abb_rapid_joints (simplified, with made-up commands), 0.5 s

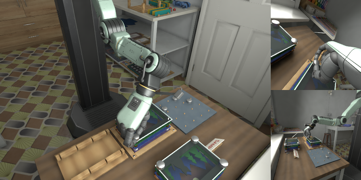R joints 5 35 60 -35 -84 72, 736 -164 788, 0 0 -100, 23 -97 0, 7, tips 17 37 129, 30 73 131, 8 54 84, -13 50 75. Torso joints 614. Base. Camera 1057 -388 1304, -65 45 -61, 57 83 1
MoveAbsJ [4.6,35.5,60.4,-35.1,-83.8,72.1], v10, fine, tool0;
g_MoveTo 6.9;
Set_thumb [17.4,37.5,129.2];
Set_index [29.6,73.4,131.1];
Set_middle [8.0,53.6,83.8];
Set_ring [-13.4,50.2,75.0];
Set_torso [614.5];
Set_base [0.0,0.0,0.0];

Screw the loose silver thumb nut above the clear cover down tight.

MoveAbsJ [4.7,35.6,60.2,-35.0,-83.8,72.1], v10, fine, tool0;
g_MoveTo 11.1;
Set_thumb [22.4,34.5,128.9];
Set_index [23.9,78.6,130.9];
Set_middle [8.0,53.6,83.4];
Set_ring [-13.4,50.2,74.3];
